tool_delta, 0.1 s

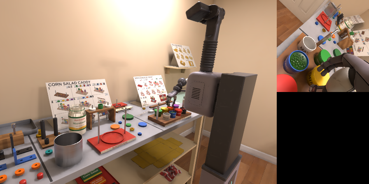R 277 359 1159, -1 100 0, -88 -1 -48, 29, tips 12 19 104, 20 61 106, 6 60 105, -8 34 56. Base. Camera 1317, 1 23 97, 100 -6 0

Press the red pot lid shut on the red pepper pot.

R530455507500500500501t500500500i500500500m500500500r500500500 B500500500
